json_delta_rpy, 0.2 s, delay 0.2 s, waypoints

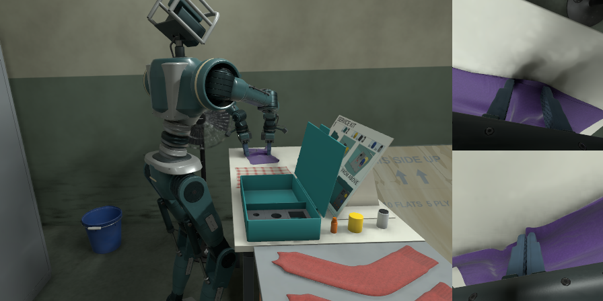R 550 21 833, 0 2 -100, -69 -72 -1, 2. L 455 99 836, 14 -10 -98, 51 86 -1, 40. Base. Camera -571 -1071 1309, 58 76 -28, 79 -61 -3

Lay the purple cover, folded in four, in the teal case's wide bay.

{"right": {"position": {"x": -1.0, "y": -0.4, "z": -7.0}, "rotation": {"roll": 0.2, "pitch": 0.1, "yaw": 0.2}, "grip": 0.03}, "left": {"position": {"x": 3.8, "y": -1.3, "z": 0.0}, "rotation": {"roll": 0.0, "pitch": 0.3, "yaw": -0.5}}, "base": {"forward": -0.4, "left": 0.0, "turn_left": 0.0}}
